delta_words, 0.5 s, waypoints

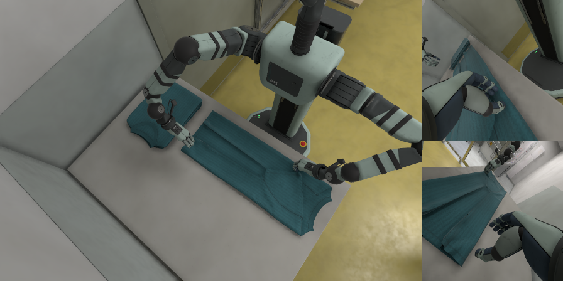R -226 1012 412, 1 100 0, 78 -1 -62, 54, tips 13 6 104, 18 72 105, 3 72 105, -10 73 102. L 291 1124 285, 0 100 0, 78 0 -63, 25, tips 13 -21 104, 18 -58 105, 4 -58 105, -11 -59 102. Base. Camera 1154, -10 93 36, 99 11 0

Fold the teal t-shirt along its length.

R left 1 open 1t500500500i500500500m500500500r499499500 L left 14 up 58 near 11 tipnear 4 tipright 5 open 8t500503500i500497500m500497500r500497500 B500500500
